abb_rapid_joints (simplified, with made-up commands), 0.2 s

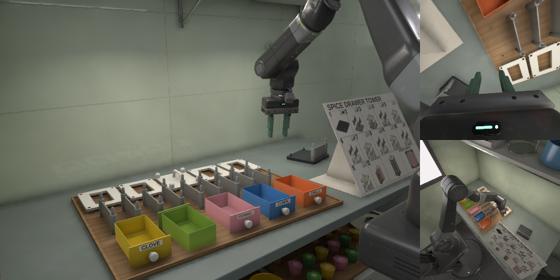R joints 5 43 81 -4 47 24, 612 -128 161, 14 -7 -99, 44 90 0, 40. Torso joints 515. Base. Camera -141 702 410, 78 -57 -24, -59 -80 -3
MoveAbsJ [5.2,43.1,81.4,-4.2,47.4,23.6], v10, fine, tool0;
g_MoveTo 40.3;
Set_torso [515.4];
Set_base [0.0,0.0,0.0];

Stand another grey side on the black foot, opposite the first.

MoveAbsJ [0.9,42.2,85.0,-4.0,43.5,19.5], v300, fine, tool0;
Set_base [0.1,0.0,0.0];
